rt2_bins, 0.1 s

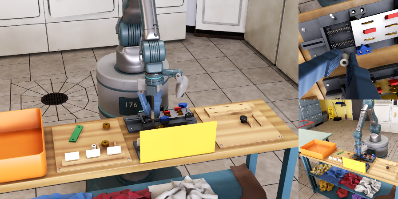R 495 51 866, 1 3 -100, 37 93 3, 15. Base. Camera 1927 -116 1725, -87 9 -48, 10 99 0

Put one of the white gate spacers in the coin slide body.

0 128 128 126 128 128 128 229 128 128 128
